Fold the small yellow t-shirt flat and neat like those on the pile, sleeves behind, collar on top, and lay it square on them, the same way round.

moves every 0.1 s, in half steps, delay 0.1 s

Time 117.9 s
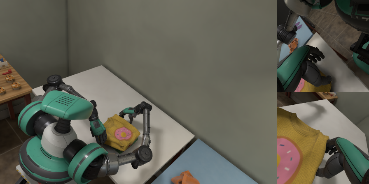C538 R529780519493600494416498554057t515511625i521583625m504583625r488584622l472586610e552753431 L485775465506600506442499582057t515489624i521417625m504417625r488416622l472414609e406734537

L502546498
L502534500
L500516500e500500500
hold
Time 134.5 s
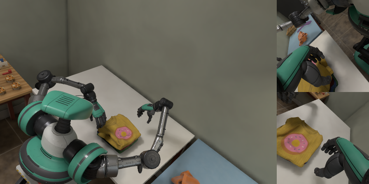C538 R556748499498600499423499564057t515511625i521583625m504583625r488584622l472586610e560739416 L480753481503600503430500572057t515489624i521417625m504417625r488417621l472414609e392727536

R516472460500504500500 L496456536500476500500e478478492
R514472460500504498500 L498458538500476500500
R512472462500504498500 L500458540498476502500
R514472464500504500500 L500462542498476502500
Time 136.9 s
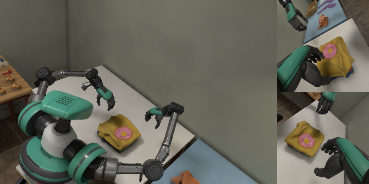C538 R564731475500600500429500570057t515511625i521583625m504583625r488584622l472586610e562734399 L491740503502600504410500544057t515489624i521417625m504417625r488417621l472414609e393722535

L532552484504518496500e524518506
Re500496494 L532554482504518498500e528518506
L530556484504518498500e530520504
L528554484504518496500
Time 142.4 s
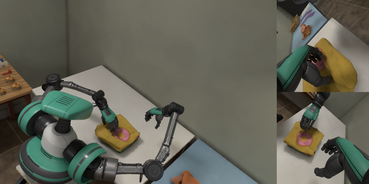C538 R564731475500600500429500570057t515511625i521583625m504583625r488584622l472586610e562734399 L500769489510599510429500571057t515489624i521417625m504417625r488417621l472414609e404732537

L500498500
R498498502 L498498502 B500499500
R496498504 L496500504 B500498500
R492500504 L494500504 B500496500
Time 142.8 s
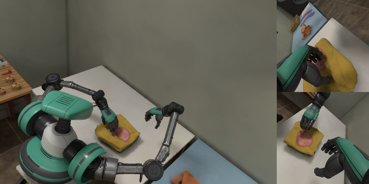C538 R564731475500600500429500570057t515511625i521583625m504583625r488584622l472586610e562734399 L500769489510599510429500571057t515489624i521417625m504417625r488417621l472414609e404732537

R490500506 L490500506 B499494500
R488500510 L488498510 B499492500
R486498512 L486498512 B499490500
R484500514 L484500514 B499489500
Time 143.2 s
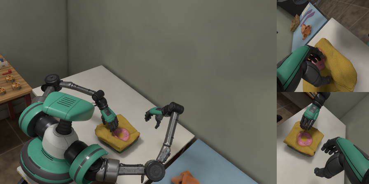C538 R564731475500600500429500570057t515511625i521583625m504583625r488584622l472586610e564734398 L500768489510599510429500571057t515489624i521417625m504417625r488417621l472414609e403733536

R482500516 L482502516 B499488500
R480500516 L480500516 B499487500
R478498516 L478498518 B499486500
R478500518 L478498518 B498485500
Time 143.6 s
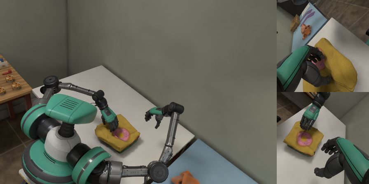C538 R564731475500600500429500570057t515511625i521583625m504583625r488584622l472586610e567734397 L500769489510599510429500571057t515489624i521417625m504417625r488417621l472414609e402734532

R476500520 L476500520 B498484499
R474500520 L474500520 B498484499
R474498520 L474500520 B499484500
R476498522 L476500522e470496494 B499483500
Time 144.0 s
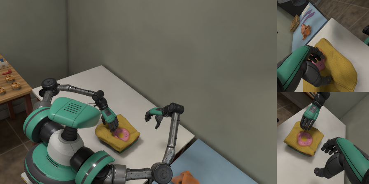C538 R564731474500600500429500570057t515511625i521583625m504583625r488584622l472586610e572734396 L500769489510599510429500571057t515489624i521417625m504417625r488417621l472414609e401735527

R476498522 L476500522 B499483500
R476500520 L476498520 B498484500
R476500518 L476500518502500500500 B498485500
R476498518 L476500518 B498485500
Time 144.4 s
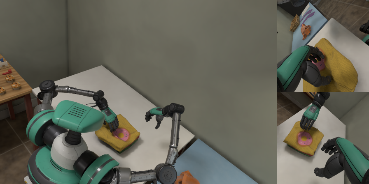C538 R564732475500600500429500570057t515511625i521583625m504583625r488584622l472586610e577733395 L501769489510599510429500571057t515489624i521417625m504417625r488417621l472414609e400735521

R480498518 L478500518 B499486500
R482500516 L482500516 B499487500
R482500514 L484500516 B499489500
R484498512 L484498512 B499490500
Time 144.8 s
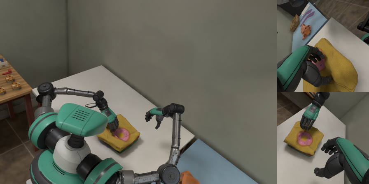C538 R564731474500600500429500570057t515511625i521583625m504583625r488584622l472586610e581733394 L501769489510599510429500571057t515489624i521417625m504417625r488417621l472414609e399736516

R486498510 L486498510 B499492500
R488500510 L490500508 B499493500
R492500508 L492500508 B500495500
L494500506 B500496500
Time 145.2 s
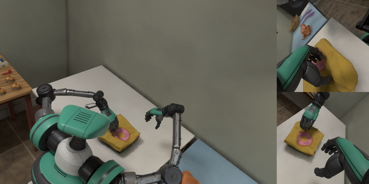C538 R564731474500600500429500570057t515511625i521583625m504583625r488584622l472586610e583733394 L501769488510599510429500571057t515489624i521417625m504417625r488417621l472414609e399736512

R498500502
hold
hold
R498498500 L498498500
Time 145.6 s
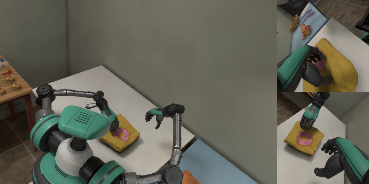C538 R564731474500600500429500570057t515511625i521583625m504583625r488584622l472586610e583733394 L501769489510599510429500571057t515489624i521417625m504417625r488417621l472414609e399736511

hold
hold
R488502510 L498500500
R476508522 L496500500500498500500
R466512530500498500500 L496500500
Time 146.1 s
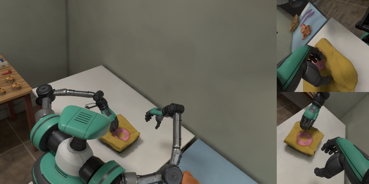C538 R563732475500600500429500570057t515511625i521583625m504583625r488584622l472586610e583733394 L501769489510599510429500571057t515489624i521417625m504417625r488417621l472414609e399736511

R464514532 L496500500500498500500
R460516536500498500500 L494500500500498500500
R458518538500496500500 L494500500498496500500
R456522540 L494500502
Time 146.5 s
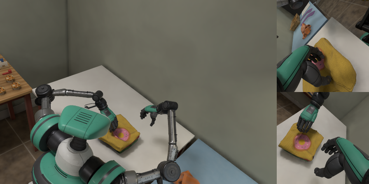C538 R556735482500600499428500570057t515511625i521583625m504583625r488584622l472586610e581734400 L500769489510599510428500570057t515489624i521417625m504417625r488417621l472414609e398736511

R454524542502498500500 L494500502500496502500
R452526544502498500500e484502532 L494500500
R452528544502498500500 L492500500500498500500
R452532542500496500500 L492500500498496500500
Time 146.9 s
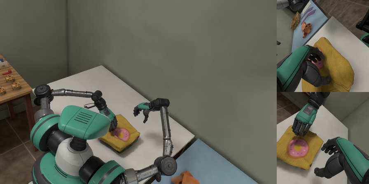C538 R546740492500600500427500568057t515511625i521583625m504583625r488584622l472586610e578735408 L498769489509599510426500568057t515489624i521417625m504417625r488417621l472414609e396736510

R452534542500496500500 L492502500
R454534544 L494502502500496502500
R454536542502498500500 L494500502
R456538538502496500500 L494500500498496500500
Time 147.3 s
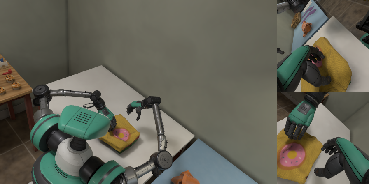C538 R537747502500600499425500566057t515511625i521583625m504583625r488584622l472586610e574737416 L497769489508599509425500566057t515489624i521417625m504417625r488417621l472414609e395736509

R456538536 L492500500498496500500
R458538534500496500500e478508526 L492500500
R460540530500496500500 L494500500500498500500
R462540526 L494500500500496500500
